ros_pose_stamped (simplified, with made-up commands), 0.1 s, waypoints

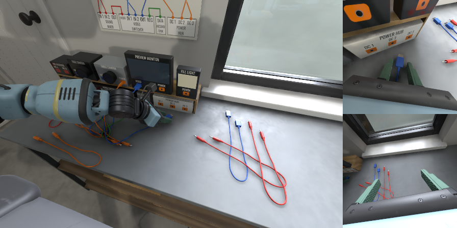R 505 -343 264, 69 11 -71, 15 -99 -1, 110. L 592 160 16, 56 -43 -70, -62 -79 -1, 36. Base. Head 17 46. Camera 231 24 430, 67 21 -72, 29 -96 0
right_pose: {position: {x: 0.5049, y: -0.3432, z: 0.2638}, orientation: {x: -0.922, y: -0.068, z: -0.379, w: 0.033}}
right_gripper: {position: 0.1100}
left_pose: {position: {x: 0.5916, y: 0.1603, z: 0.0157}, orientation: {x: 0.872, y: -0.303, z: 0.365, w: 0.122}}
left_gripper: {position: 0.0362}
base: {forward: 0.0000, left: 0.0000, turn_left: 0.000}
head: {pan: 0.299, tilt: 0.799}

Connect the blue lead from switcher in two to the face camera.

right_pose: {position: {x: 0.5055, y: -0.3435, z: 0.2639}, orientation: {x: -0.922, y: -0.068, z: -0.379, w: 0.033}}
left_pose: {position: {x: 0.5925, y: 0.1597, z: 0.0157}, orientation: {x: 0.871, y: -0.303, z: 0.368, w: 0.120}}
base: {forward: 0.0001, left: 0.0000, turn_left: -0.001}
head: {pan: 0.294, tilt: 0.799}
